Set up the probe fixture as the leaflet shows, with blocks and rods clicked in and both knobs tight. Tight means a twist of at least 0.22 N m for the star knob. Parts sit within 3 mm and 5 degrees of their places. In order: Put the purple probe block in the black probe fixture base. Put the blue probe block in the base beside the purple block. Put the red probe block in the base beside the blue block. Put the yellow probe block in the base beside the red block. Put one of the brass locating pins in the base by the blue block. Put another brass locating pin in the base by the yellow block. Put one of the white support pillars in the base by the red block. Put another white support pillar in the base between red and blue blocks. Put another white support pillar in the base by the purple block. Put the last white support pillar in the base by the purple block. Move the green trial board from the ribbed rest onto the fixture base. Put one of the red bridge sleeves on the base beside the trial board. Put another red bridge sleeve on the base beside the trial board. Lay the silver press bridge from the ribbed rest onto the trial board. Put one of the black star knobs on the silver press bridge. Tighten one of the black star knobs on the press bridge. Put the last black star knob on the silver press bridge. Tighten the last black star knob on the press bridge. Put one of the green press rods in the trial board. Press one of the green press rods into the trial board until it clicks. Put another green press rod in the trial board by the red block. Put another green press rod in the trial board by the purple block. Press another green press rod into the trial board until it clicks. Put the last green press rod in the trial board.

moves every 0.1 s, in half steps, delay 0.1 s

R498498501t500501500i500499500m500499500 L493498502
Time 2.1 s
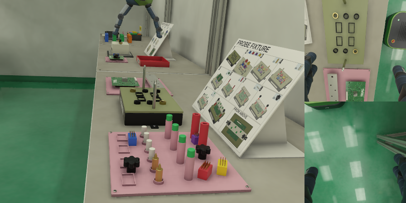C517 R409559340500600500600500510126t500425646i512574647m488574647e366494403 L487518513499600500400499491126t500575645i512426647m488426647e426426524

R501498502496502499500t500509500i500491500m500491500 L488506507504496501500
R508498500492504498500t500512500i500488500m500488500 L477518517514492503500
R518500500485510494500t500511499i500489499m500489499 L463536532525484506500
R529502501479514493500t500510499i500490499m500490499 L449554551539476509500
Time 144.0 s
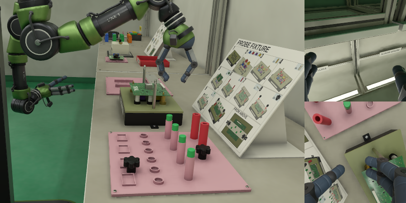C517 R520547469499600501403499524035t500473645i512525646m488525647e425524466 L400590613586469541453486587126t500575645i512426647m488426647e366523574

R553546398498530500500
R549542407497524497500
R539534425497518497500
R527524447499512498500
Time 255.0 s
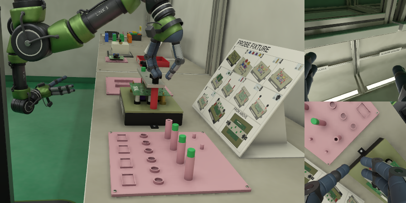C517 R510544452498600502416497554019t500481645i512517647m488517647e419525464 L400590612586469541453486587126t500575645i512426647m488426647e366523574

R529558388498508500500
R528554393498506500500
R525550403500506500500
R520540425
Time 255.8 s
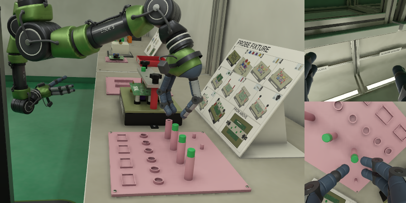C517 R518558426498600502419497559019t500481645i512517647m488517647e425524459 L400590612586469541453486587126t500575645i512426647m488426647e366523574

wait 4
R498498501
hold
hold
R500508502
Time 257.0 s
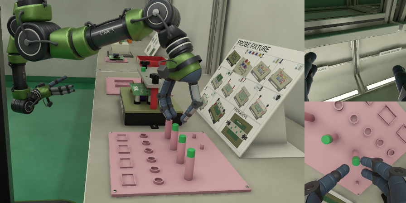C517 R517561426498600502419497559019t500481645i512517647m488517647e424524460 L400590612586469541453486587126t500575645i512426647m488426647e366523574

R498526501
R498516500500500500500
hold
hold
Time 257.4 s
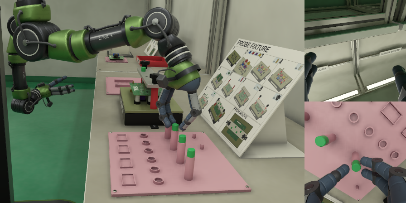C517 R517565426498600502419497559019t500481645i512517647m488517647e423525460 L400590612586469541453486587126t500575645i512426647m488426647e366523574

hold
hold
Rt500504500i500494500m500495500
hold
Rt500504500i500494500m500495500
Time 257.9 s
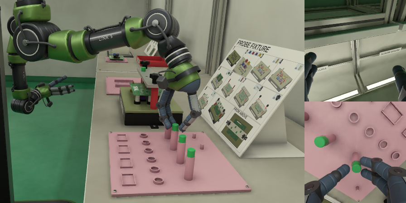C517 R517565426498600502419497559013t500484645i512514647m488514647e423525460 L400590612586469541453486587126t500575645i512426647m488426647e366523574

Rt500504500i500494500m500495500
Rt500505500i500494500m500495500
Rt500499500i500499499m500495500
Rt500501500i500497499m500499500
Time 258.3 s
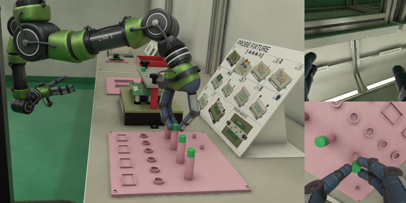C517 R517565426498600502419497559008t500486646i512511648m488510647e423525460 L400590612586469541453486587126t500575645i512426647m488426647e366523574

Rt500505498i500494498m500497499
Rt500507497i500494498m500498498
Rt500505498i500495498
R500488502
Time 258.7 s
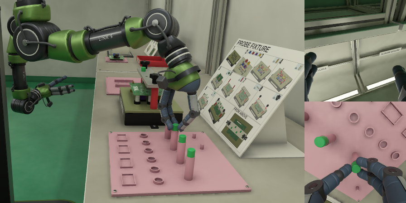C517 R517565426498600502419497559006t500487645i512510647m488510647e423525460 L400590612586469541453486587126t500575645i512426647m488426647e366523574

R500470502m500497499
R500450500
R498436500
R497432503
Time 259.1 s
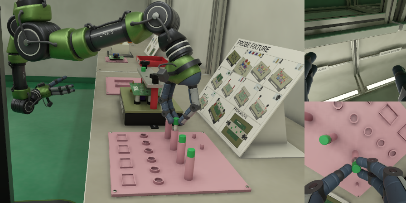C517 R517559426498600502419497559006t500487645i512510647m488510647e424524460 L400590612586469541453486587126t500575645i512426647m488426647e366523574

R497436514
R494440534t500505498i500495498
R488442559500498502500
R484440585
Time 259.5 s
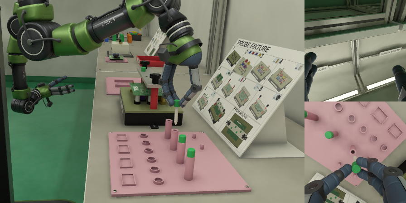C517 R517548431498600502419497558006t500487645i512510647m488510647e426524460 L400590612586469541453486587126t500575645i512426647m488426647e366523574

R480438602500496500500i500494498m500496499
R478434610
R477432614502496500500t500505498
R479432614m500496498
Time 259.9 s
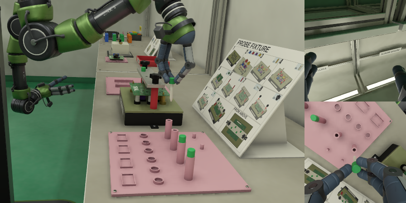C517 R513537449498600501418498557006t500487645i512510647m488510647e425524464 L400590612586469541453486587126t500575645i512426647m488426647e366523574

R479434614501496502500
R478438616
R477448622500496500500
R476466626500494500500
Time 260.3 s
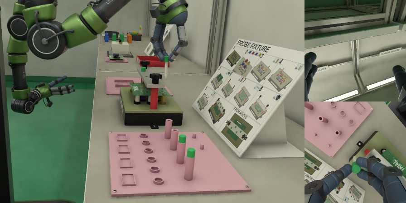C517 R510527469498600501417498555006t500487645i512510647m488509646e429523468 L400590612586469541453486587126t500575645i512426647m488426647e366523574

R476490628
R473510629502496500500
R474524627502496500500
R475528623502496500500
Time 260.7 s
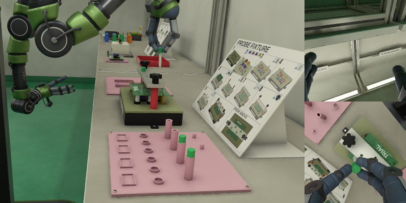C517 R505527491498600501415498553006t500487645i512510647m488509646e428523474 L400590613586469541453487587126t500575645i512426647m488426647e366523574

R476528618
R480524600502498500500
R483520578
R490512549502498500500
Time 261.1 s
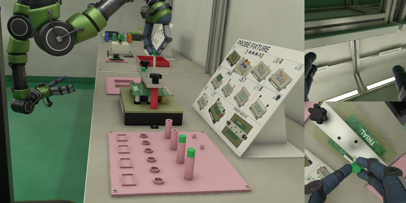C517 R502532509498600501414498552006t500487645i512510647m488509646e427523479 L400590613586469541453487587126t500575645i512426647m488426647e366523574

R494506525
hold
hold
hold
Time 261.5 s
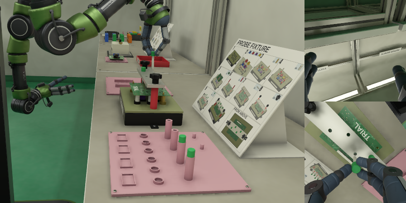C517 R501532512498600502414497551006t500487645i512510647m488509646e428523480 L400590613586469541453487587126t500575645i512426647m488426647e366523574

hold
hold
R499498498
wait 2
R499504498500500502500
R497512497499500504500
R497516497499500504500
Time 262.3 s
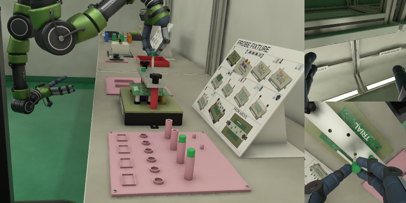C517 R501533512497600501414496551006t500487645i512510647m488509646e428523480 L400590613586469541453487587126t500575645i512426647m488426647e366523574

R497518497499500504500
R499518498
R499518498
R498522500
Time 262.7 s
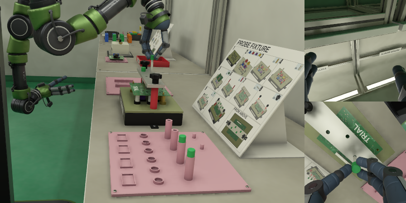C517 R501537512495600501414495551006t500487645i512510647m488509646e427523479 L400590613586469541453487587126t500575645i512426647m488426647e366523574

R498528500
R498540500
R499548498
R499546498t500504499i500495498m500498499
